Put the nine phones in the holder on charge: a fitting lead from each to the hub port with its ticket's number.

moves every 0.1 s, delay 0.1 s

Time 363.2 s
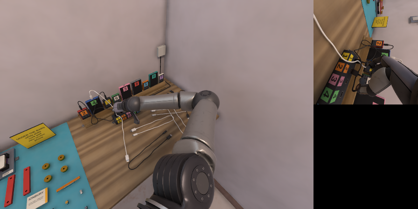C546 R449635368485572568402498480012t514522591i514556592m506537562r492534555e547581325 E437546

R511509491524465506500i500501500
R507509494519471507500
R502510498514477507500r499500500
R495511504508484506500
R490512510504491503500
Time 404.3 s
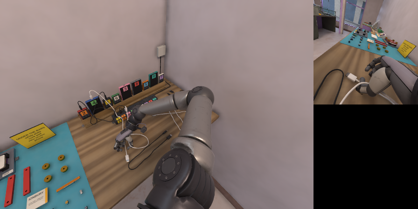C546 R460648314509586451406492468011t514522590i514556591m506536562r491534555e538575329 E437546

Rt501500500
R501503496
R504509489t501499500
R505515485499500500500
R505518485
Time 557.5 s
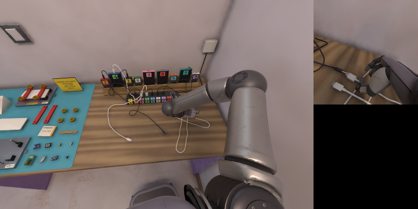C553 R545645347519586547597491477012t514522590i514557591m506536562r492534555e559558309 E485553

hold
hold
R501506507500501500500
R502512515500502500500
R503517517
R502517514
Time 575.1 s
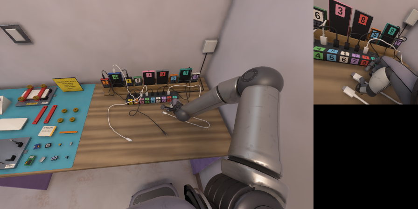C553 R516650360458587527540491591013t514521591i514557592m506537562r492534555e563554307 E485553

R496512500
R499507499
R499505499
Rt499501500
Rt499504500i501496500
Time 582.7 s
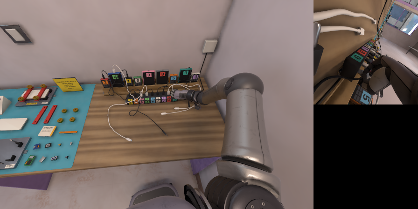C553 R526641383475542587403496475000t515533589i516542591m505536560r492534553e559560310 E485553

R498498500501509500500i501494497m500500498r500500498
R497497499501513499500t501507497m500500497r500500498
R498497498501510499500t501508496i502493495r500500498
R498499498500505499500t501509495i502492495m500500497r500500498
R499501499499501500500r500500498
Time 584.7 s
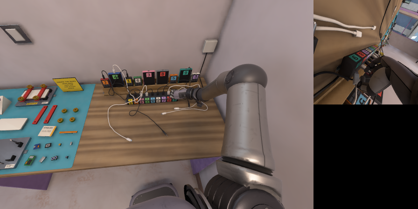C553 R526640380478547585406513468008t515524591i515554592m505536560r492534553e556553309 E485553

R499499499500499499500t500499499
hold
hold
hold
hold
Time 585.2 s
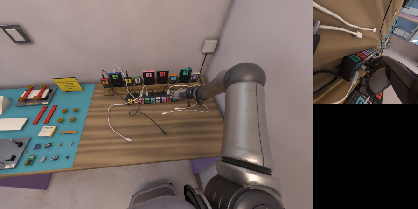C553 R526640380477548585407515466012t514522590i515556592m505537563r492533555e555552310 E485553

hold
R499498498
hold
hold
hold
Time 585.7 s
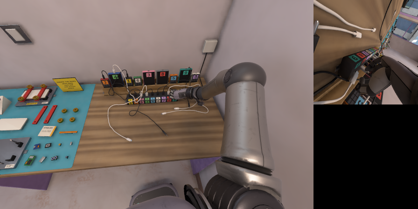C553 R526639380477548585407515466012t514522590i515556592m505537563r492533555e555552309 E485553

R501493492496506504500e510493495
R502488487491513509500
R503485487484522518500
R504487493478529524500
R504491499474532529500
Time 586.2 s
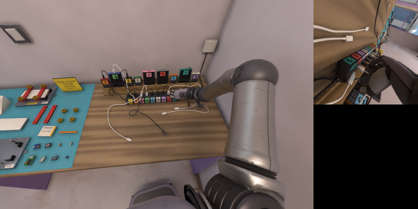C553 R527636377485556581402499482012t514522590i515556592m505537563r492533555e561547306 E485553

R504494503472532532500
R504497504471529534500
R505499504470527535500e515509496
R505502503469524535500
R505505502467521534500
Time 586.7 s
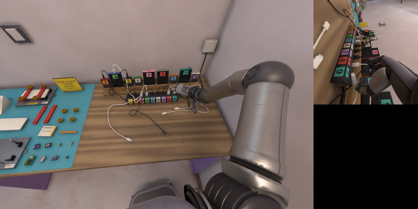C553 R529635377484578560414459531012t514522590i515556592m505537563r492533555e565548304 E485553

R503508504468518532500
R501510508470515529500
R499510516478511521500
R498508521486506512500
R498504516494503505500
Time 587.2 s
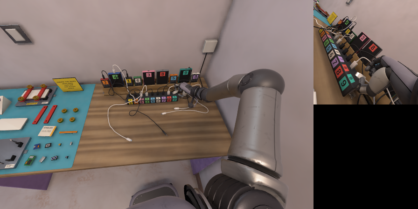C553 R530640380456586527452452573012t514522590i515556592m505537563r492533555e563557308 E485553

R498501508
hold
Ri500501500
hold
R499500499500500501500
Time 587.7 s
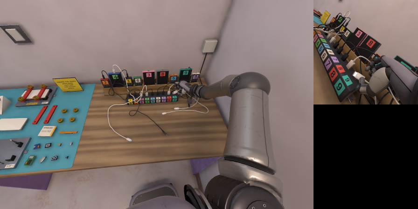C553 R529640384455585525454453575012t514522590i515557592m505537563r492533555e562559309 E485553

R500503501499499503500
R500507502498499505500i499500500
R499509502498499504500
R499508501
hold
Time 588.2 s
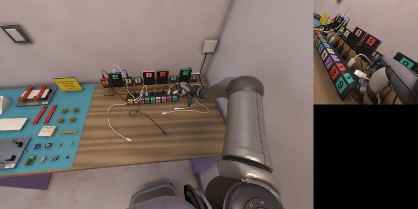C553 R529643384450584523455453576013t514522590i514557592m505537563r492533555e560563309 E485553

hold
hold
Rt500503501i500496500
Rt500504501i501495500
Ri501495500
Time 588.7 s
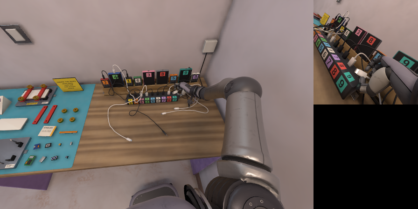C553 R529644384450584523455453576008t515525590i515554592m505537563r492533555e560564310 E485553

Ri501495500
Rt500502500i500495500
Rt500502500i500495500
Rt501502498i501496498m500500499
Rt501508496i502491495m500500497r500500498
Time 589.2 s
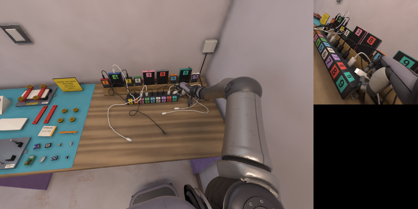C553 R529644384450584523455453576005t514526591i515550593m505537562r492533555e560564310 E485553

Rt501512494i502487493
R499497498m500500497r500500497
R499495497m500500497
R500493494t501507498i496494496r500500498
R500491493t501501501i496499500m500500497r500500498
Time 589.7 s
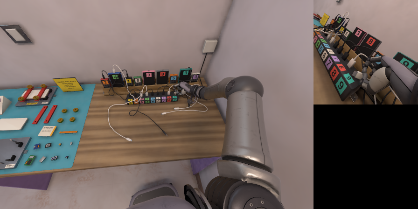C553 R529642384450584523455453576000t514534587i519542589m505537558r492533552e561562309 E485553

R500491495t501502500i497498500r500500498
R500494496t501501503i499498502m500500505r500500504
hold
Rt500503501i500496499
Rt500505500
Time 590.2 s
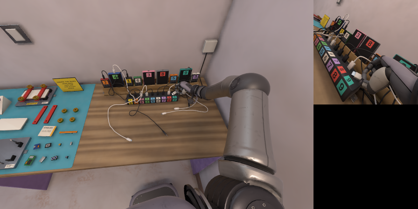C553 R529640382450584523455453576000t514534591i516542592m505537561r492533555e562559308 E485553

Ri501496498m500500501
R498499500497498499500t501505499
R497500501492495498500t501506499
R496501502487493497500t501503498i500497498
R496502503485491497500t502507495i501493494m500500498r500501499
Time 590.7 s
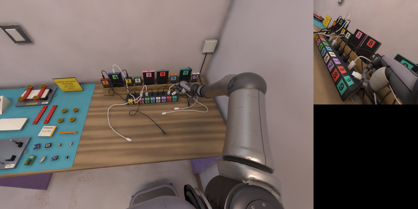C553 R529641383450585516452457577000t513535592i516543593m505536562r492533555e560559309 E485553

R496502503484491497500t503511493i502489492m500500497r500500497
R496502503484491496500t503512492i502488491
R495501502487493497500t502510494i501490493r500500499
R496501501492496498500t502503497i500497497m500500501r500500501
R498502499t501496499i499505499m500500503r500500503
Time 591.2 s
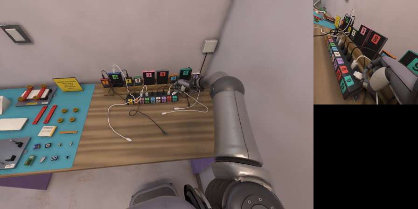C553 R527642383454588490440478577000t513535591i516542592m506536560r492534553e550567313 E485553

R500502499t501487501i498514500m500500502
R500502499i498515500m500500502
Rt500492500i498513500
Ri499508499
Ri499505500
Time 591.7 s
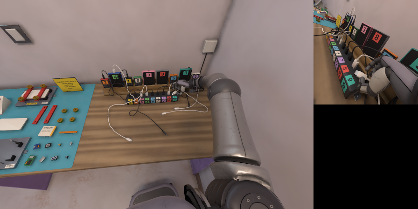C553 R527643383455588489440479577012t514523591i514559591m506536563r492534555e550568313 E485553

Ri499502500
Ri500500501
Ri500498500
hold
Ri500497500
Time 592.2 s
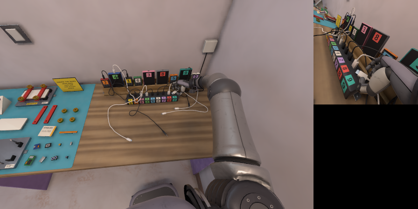C553 R527643383454588489440479577013t514523590i514560591m506536563r492534555e550568313 E485553

hold
Ri500498500
Ri500498500
R499500500497500500500
R499502502492501501500
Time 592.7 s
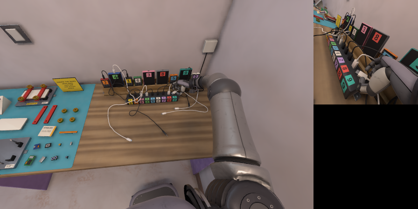C553 R528643383454588488440479577011t514523590i514556591m506536563r492534555e550568313 E485553

R498505503490501502500
R498506501492501501500
R499505500i500500501
R499502499499500500500
hold
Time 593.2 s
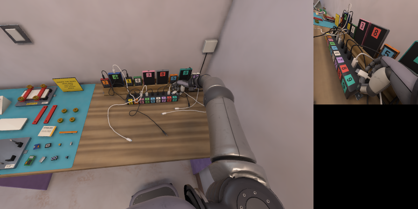C553 R527645384453586480441486580010t514523590i514556592m506536563r492534555e548576313 E485553

hold
Rt500504501i500494500
hold
Rt500504500i501494499
Rt500501500i500498499
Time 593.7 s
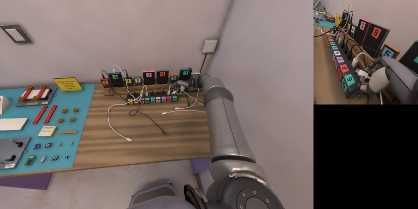C553 R527645384453586480441486580005t515526591i515551593m506536563r492534555e548576313 E485553

Rt500502498i501495497m500500499
Rt501506496i502491495m500500497r500500498
Rt501508496i502489495
Rt500506498i501493497m500500497r500500497
R500498498t500505498m500500497
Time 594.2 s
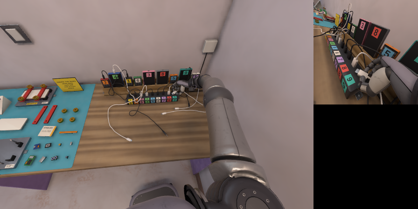C553 R527645384453586480441486580005t515526590i515550592m506536559r492534553e548576313 E485553

R500496498i501494497r500500498
R500492497m500500497r500500498
R500486494r500500498
R499486492
R499489493m500500498r500500498
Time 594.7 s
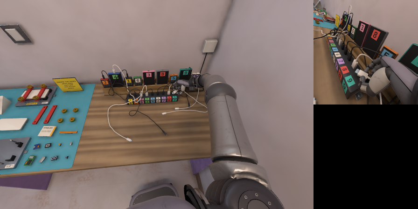C553 R527642383453586480441486580005t515526590i515549592m506536556r492534550e549570313 E485553

hold
hold
Rm500501499r500501499
hold
R499498498t500506498i501493497m500501499r500501499
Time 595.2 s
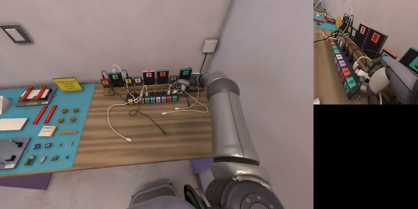C553 R527641382453586480441486580005t515526590i515549592m506537554r492534548e549568313 E485553

R500494493504497501500t501508497i502491496r500501499
R501488487510493501500
R501485485520488501500t501509496i502491495r500501499
R500486486530485501500e523478492
R499490490536485498500
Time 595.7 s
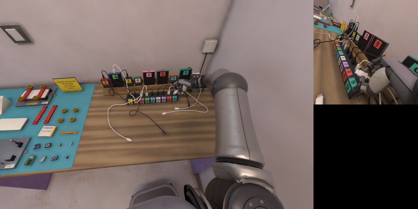C553 R528637378454588493433470568005t515525591i516549592m506538553r492536547e553560312 E485553

R498493492538488495500
R498495493537490491500
R497496493536492488500
R497497494534494485500
R497499494533495484500
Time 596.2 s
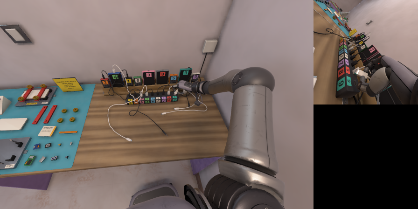C553 R527635377463586536419452534005t515525591i516549592m506538553r492536547e563553307 E485553

R498500494532495483500
R498501494531495482500
R498501495531495481500e520503490
R497502496530495480500
R497504500531495479500
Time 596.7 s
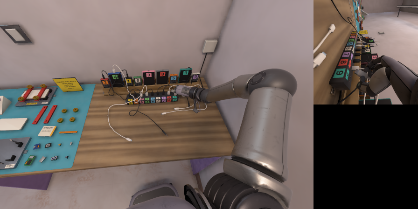C553 R527635376481567571406466507005t515525591i516549592m506538553r492536547e571553303 E485553

R496506504530494479500
R496507512524495483500
R496507518516497488500
R497505515
hold
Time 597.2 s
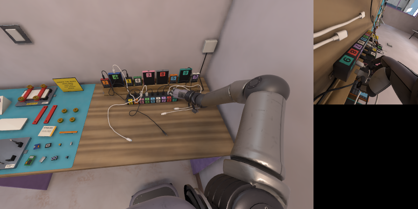C553 R526638382489545589401488494005t515525591i516549592m506538553r492536547e569558305 E485553

R499500502501500499500
hold
hold
R499501499501501500500
R498503499501502501500
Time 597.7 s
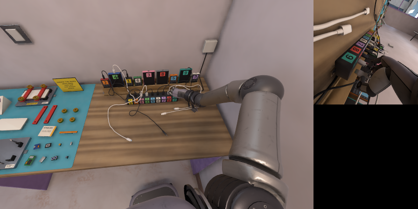C553 R526638383490544589401489494005t515525591i516549592m506538553r492536547e569559305 E485553

hold
R499502499500502501500
R499501499500501501500
R500502499
R500502499500500502500
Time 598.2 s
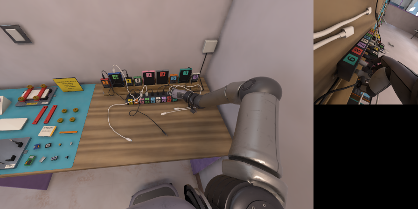C553 R526639383491544589401487496005t515525591i516549592m506538553r492536547e569560306 E485553

R500503499
hold
Rt501510496i501491495
Rt502511495i501489494
Rt502513495i501488493
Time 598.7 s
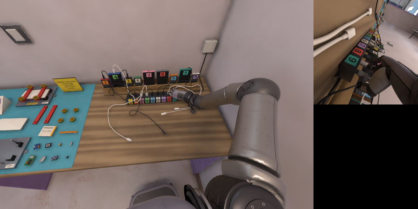C553 R526640383490544589401485496005t514526591i516549592m506538553r492536547e568561306 E485553

Rt502514494i502487492
Rt502515492i502485490
Rt503516492
Rt503514493i503486492
Rt503517491i503483489
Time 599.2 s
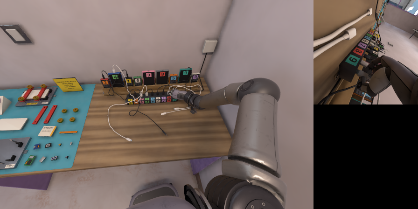C553 R526640383490544589401486496005t514526591i515549593m506538553r492536547e568561306 E485553

R498500500500500496500t503520488i504481486
R497501500500500493500t504523486i505479483
R497503500t504524485i505478482
R498504500499500498500
R499506501t504524484
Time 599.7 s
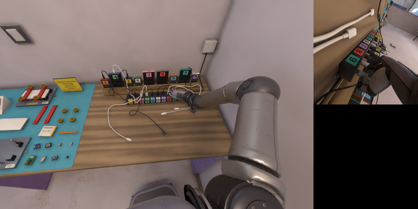C553 R526641383493544589400491496005t514526591i515549593m506538553r492536547e567560307 E485553

R499506501498500501500
R499507501498500501500
R499508501498500502500
hold
hold
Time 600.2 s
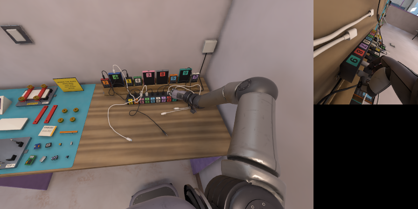C553 R526641383491545589401489496005t513526591i515549593m506538553r492536547e567561307 E485553

hold
R498507501495495496500t505526482i506476479
R498506501493490494500t506528479i507474476
R498508501493491495500
R498509501i507474475
